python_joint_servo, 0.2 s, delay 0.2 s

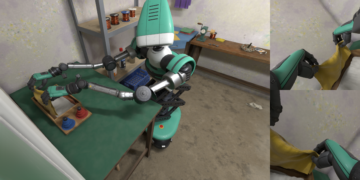R joints 85 9 -7 43 32 -31 -20, 901 -238 915, 67 10 -74, 73 11 67, 0, tips 16 42 122, 21 57 125, 4 58 125, -13 53 122, -28 55 110. L joints 95 1 -60 51 10 -36 49, 840 -70 934, 65 -18 -74, -71 20 -67, 0, tips 16 -43 122, 22 -56 125, 4 -56 124, -13 -52 121, -27 -54 109. Torso joints 107. Base. Camera 713 631 1488, -40 -62 -68, -84 55 -1
right.servo_j([1.481, 0.165, -0.125, 0.742, 0.556, -0.537, -0.356])
right.gripper.move(0.000)
right.move_thumb(0.016, 0.042, 0.122)
right.move_index(0.021, 0.057, 0.125)
right.move_middle(0.004, 0.058, 0.125)
right.move_ring(-0.013, 0.053, 0.122)
right.move_little(-0.028, 0.055, 0.110)
left.servo_j([1.656, 0.022, -1.045, 0.894, 0.182, -0.623, 0.851])
left.gripper.move(0.000)
left.move_thumb(0.016, -0.043, 0.122)
left.move_index(0.022, -0.056, 0.125)
left.move_middle(0.004, -0.056, 0.124)
left.move_ring(-0.013, -0.052, 0.121)
left.move_little(-0.027, -0.054, 0.109)
torso.move(0.107)
base.move(0.000, 0.000, 0.000)

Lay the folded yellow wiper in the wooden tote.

right.servo_j([1.455, 0.165, -0.128, 0.740, 0.547, -0.546, -0.348])
right.move_thumb(0.017, 0.052, 0.118)
right.move_index(0.021, 0.049, 0.122)
right.move_middle(0.004, 0.055, 0.123)
right.move_ring(-0.013, 0.054, 0.122)
left.servo_j([1.649, 0.037, -1.090, 0.932, 0.229, -0.678, 0.857])
left.move_thumb(0.017, -0.052, 0.118)
left.move_index(0.021, -0.048, 0.122)
left.move_middle(0.004, -0.054, 0.123)
left.move_ring(-0.013, -0.053, 0.121)
